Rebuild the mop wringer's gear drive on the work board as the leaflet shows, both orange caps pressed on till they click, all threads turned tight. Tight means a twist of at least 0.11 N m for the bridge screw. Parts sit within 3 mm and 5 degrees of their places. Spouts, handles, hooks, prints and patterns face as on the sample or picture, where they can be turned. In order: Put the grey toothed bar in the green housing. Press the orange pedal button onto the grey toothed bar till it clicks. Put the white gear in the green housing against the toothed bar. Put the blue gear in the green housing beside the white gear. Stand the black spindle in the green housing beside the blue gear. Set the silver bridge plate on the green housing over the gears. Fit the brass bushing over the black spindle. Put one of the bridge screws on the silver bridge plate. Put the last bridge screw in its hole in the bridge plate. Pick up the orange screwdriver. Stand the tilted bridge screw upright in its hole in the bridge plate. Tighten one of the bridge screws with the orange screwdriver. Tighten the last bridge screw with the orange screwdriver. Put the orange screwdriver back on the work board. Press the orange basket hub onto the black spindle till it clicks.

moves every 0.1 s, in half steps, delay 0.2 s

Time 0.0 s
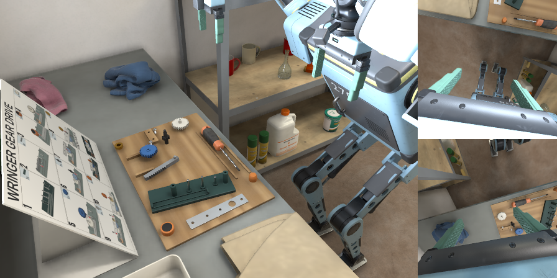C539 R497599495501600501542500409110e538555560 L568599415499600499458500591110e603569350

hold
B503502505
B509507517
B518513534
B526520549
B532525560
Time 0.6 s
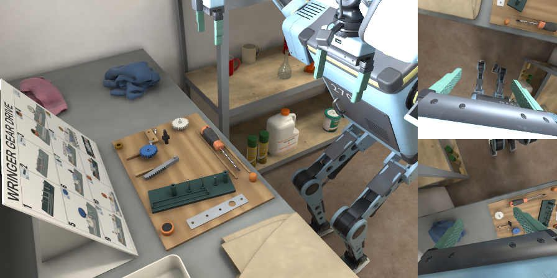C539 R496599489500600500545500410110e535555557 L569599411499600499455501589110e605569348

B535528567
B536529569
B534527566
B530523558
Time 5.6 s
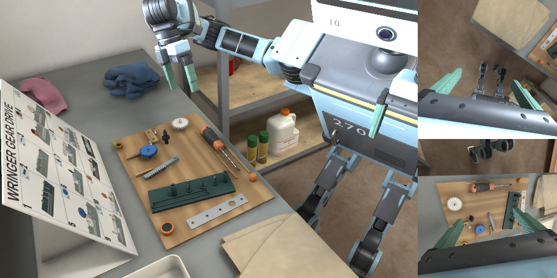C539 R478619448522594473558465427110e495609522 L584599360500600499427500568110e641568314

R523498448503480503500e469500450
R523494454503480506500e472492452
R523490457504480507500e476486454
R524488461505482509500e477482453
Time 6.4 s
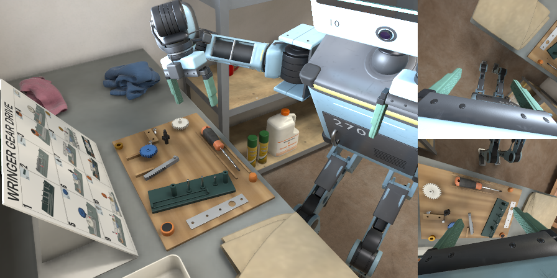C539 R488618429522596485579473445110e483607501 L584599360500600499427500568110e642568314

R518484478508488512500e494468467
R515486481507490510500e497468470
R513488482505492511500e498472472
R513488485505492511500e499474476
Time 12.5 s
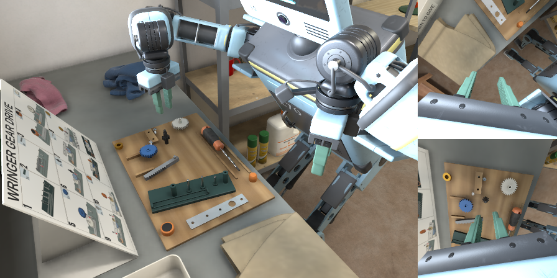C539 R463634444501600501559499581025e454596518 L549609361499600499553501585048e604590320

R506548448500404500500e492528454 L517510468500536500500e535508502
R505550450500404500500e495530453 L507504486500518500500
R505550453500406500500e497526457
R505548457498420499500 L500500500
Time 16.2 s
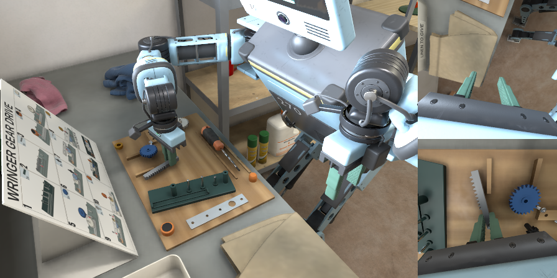C539 R466662422500600501434499575011e451612497 L555613350499600500583501556048e616594319

R501480474500592500497
R501484469500600500497
R501484467500600500497e506488470
R502484465500602500497e507486468
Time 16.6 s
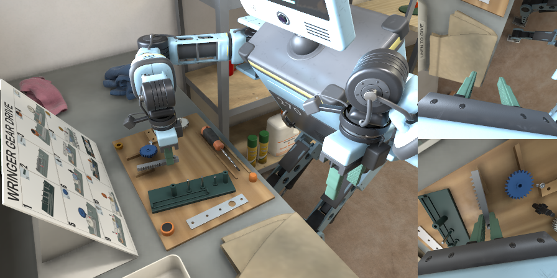C539 R466657417501600501480500598011e452609493 L555613350499600500583501556048e616594319

R503486463500602500497e509482465
R501486462500600500497
R500484464499600502497
R502486465500600500497
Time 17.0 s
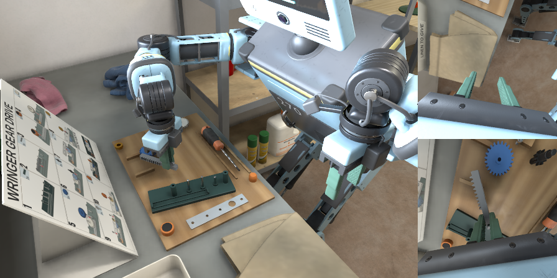C539 R467654409501600500553499585011e453606485 L555612350499600500583501556048e616594319

R501484462500602500497e512484467
R501486462500602500497e513484466
R502486465500602500497e515484464
R502486465500602500504e515488467
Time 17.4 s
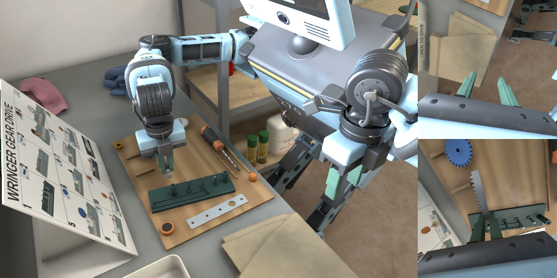C539 R467651401501600500596499526011e456603478 L555613350499600500583501556048e616594319

R502484465499600502500e516486470
R502486465499600502500e517486463
R501490467500600500500e518486466
R501496469500602500500e516492472
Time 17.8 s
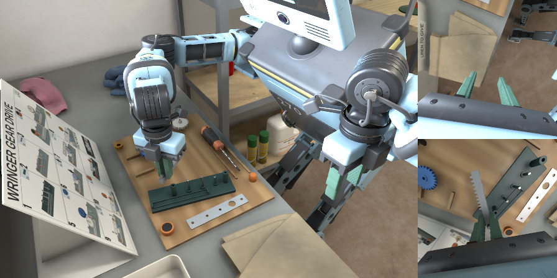C539 R467648393501600500588500453011e459600470 L555613350499600500583501556048e616594319

R502506472500588500500e514500476
R502520475500564500500e512508479
R501536481500536500500e507518483
R499550490499514502500e500524493
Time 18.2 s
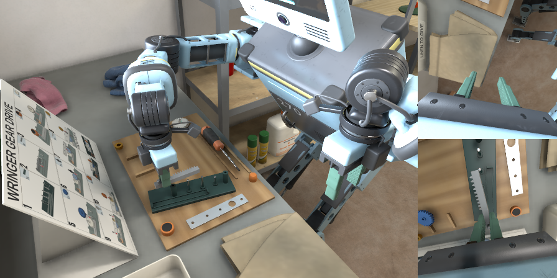C539 R467647388501600501545500411011e463599464 L555613350499600500583501556048e616595319

R499552497e497524498
R500536500498500499500
R499522502
R499508502500500500500
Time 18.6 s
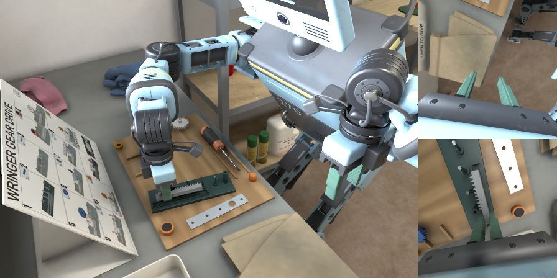C539 R468657385501600500529500404011e463603462 L555613350499600500583501556048e616594319

R500502500
hold
hold
hold
R500502500
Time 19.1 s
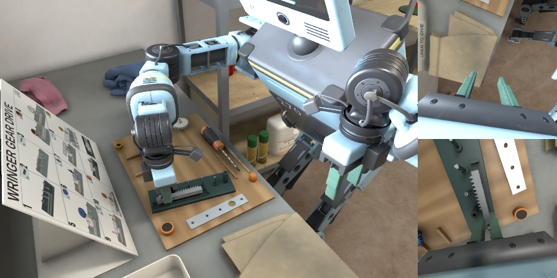C539 R468659385501600500529500404011e463604462 L555613350499600500583501556048e616594319

R501504498
R501510498
R500514500
R500510500
hold
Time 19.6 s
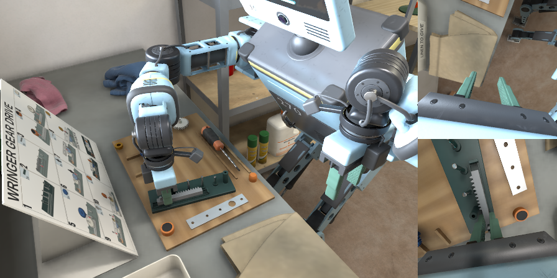C539 R468661385501600500529500404011e463605462 L555613350499600500583501556048e616594319

hold
R500500500
R500494500
R502492501
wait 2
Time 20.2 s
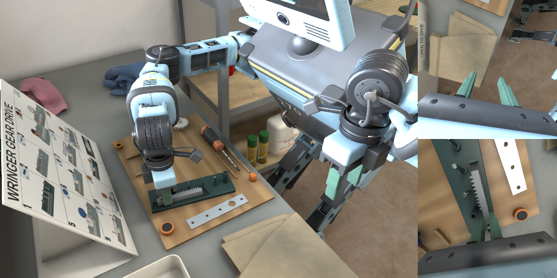C539 R468661385501600500529500404011e463605462 L555613350499600500583501556048e616594319

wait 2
R497500501
R497502501499500502500
R500502500498500503500
R500502500
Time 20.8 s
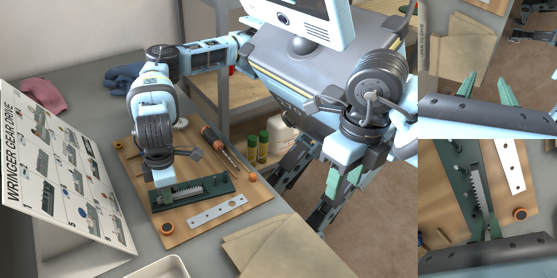C539 R468660385501600500529500404011e463605462 L555613350499600500583501556048e616594319

R500506500
R500512500
hold
hold
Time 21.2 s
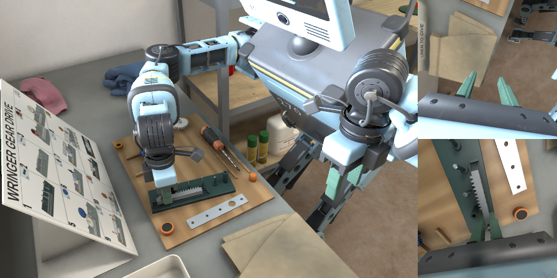C539 R468660385499600499529499404011e463605462 L555613350499600500583501556048e616594319

hold
R500502500499500502510
R500502500499500502506
hold
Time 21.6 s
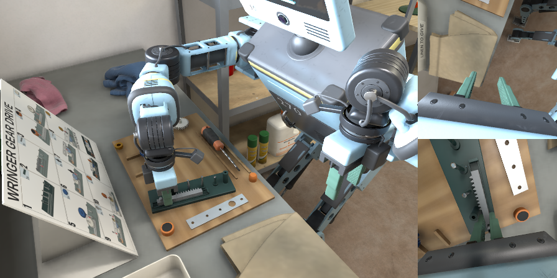C539 R468661385500600499529499404011e463606462 L555613350499600500583501556048e616594319

R500500500500500500500
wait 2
R501478498
R501458491500498500500
R503458463501490498500
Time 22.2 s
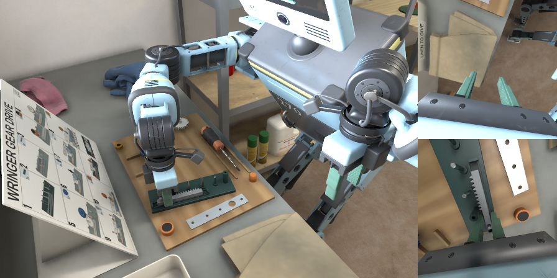C539 R468662385499600499529499404017e463606463 L555613350499600500583501556048e616594319

R505476436501480498529
R508500421501474498500
R508518421503474499500
R505524443502482501500
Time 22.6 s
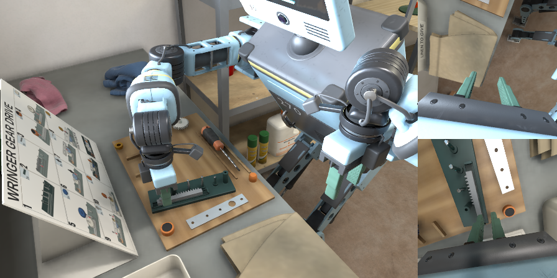C539 R468654378500600499536499407023e468603455 L555613350499600500583501556048e616594319

R502524472
R498518492
hold
hold
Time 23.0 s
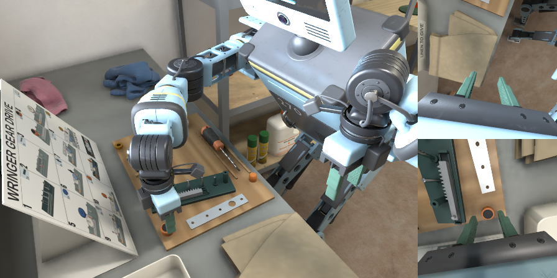C539 R469659366501600501548500412046e480606442 L555613349499600500583501556048e616594319

hold
hold
R500502500
R500510500
R500520500e499504502
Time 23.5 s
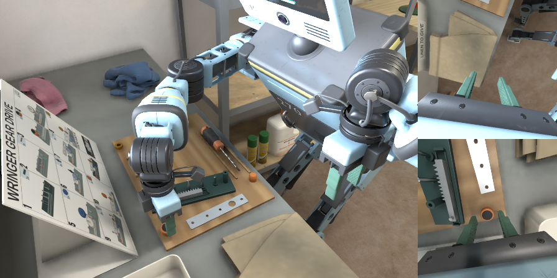C539 R469660365500600500548500412046e480607441 L555613350499600500583501556048e616594319

R497524501
R499522502
R500514500
hold
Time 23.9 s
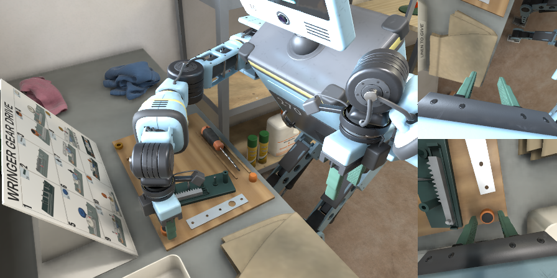C539 R469663365500600500548500412046e480608442 L555613350499600500583501556048e616594319

hold
R500500500500500500460
R500500500500500500460
R500500500500500500461
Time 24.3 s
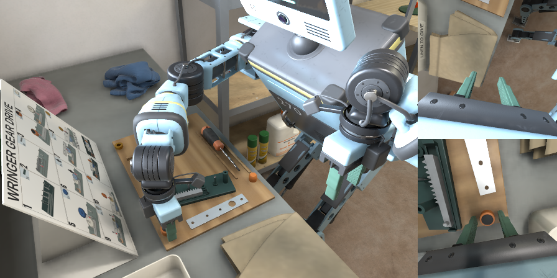C539 R469665365500600500548500412046e480609442 L555613350499600500583501556048e616594319

hold
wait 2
R498478506
R495458518500494500500
R486448546500466500500
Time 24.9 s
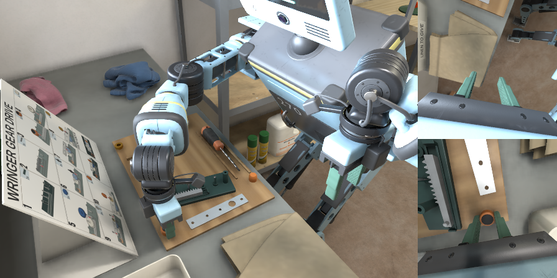C539 R469665365500600500548500412031e480609442 L555613350499600500583501556048e616594319

R481452571501436498500e435472575
R476468578501430498500e438480579
R479488570501440498500e450490570
R489506541501464498500
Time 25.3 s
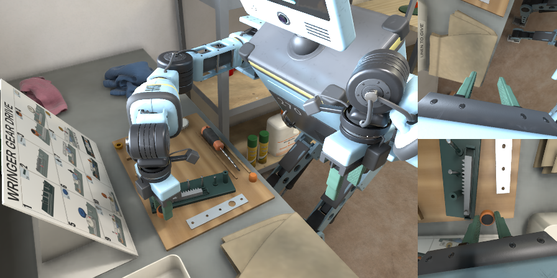C539 R467655374500600500567500426031e471603451 L555613350499600500583501556048e616594319

R497518515
hold
hold
R500500500
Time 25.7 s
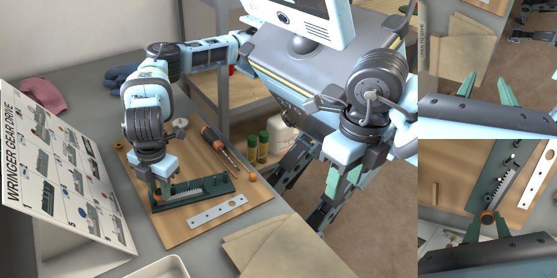C539 R464655384501600500586499449031e464603461 L555613350499600500583501556048e616594319

hold
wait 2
R498502499
R498504499
R498508499
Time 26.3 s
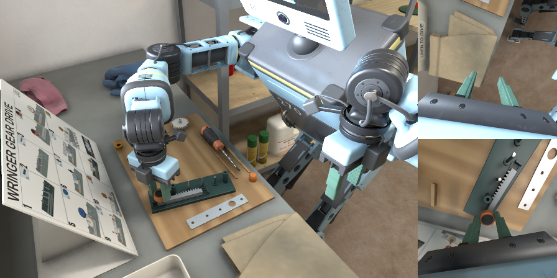C539 R464656384501600500586499448031e464603461 L555613350499600500583501556048e616594319

R500512500
R500512500
R500512500
R500508500
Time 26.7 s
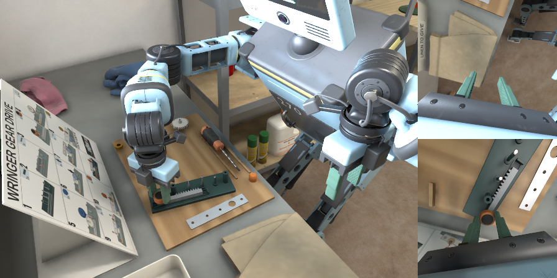C539 R464658384501600500586499448031e464604461 L555613350499600500583501556048e616594319

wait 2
R500510500
R500518500
R499524502
R499528502
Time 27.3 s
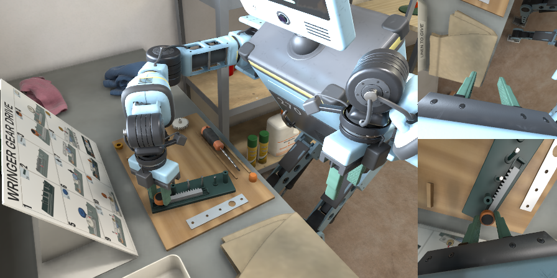C539 R464659384501600500585499448031e464605461 L555613350499600500583501556048e616594319

hold
hold
R500520500
R500510500
R500504500
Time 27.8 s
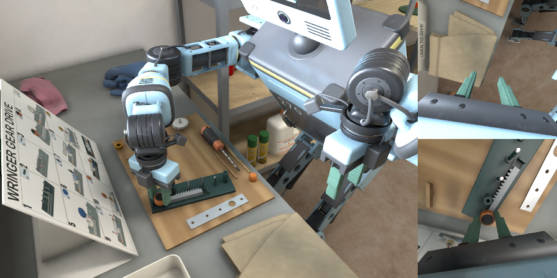C539 R464659384501600499585499448031e464606461 L555612350499600500583501556048e616594319

R499500502500500500510
R499500502500500500507
hold
hold
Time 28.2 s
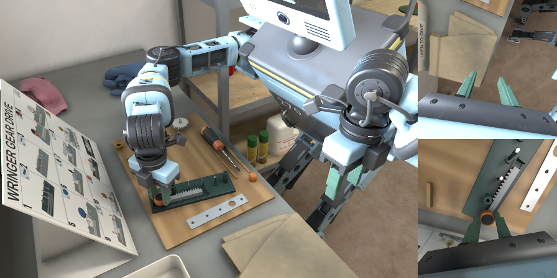C539 R464659384501600500586499448035e464605461 L555613350499600500583501556048e616594319

hold
hold
R501478506
R502458516
R503456545500498500500e479470542
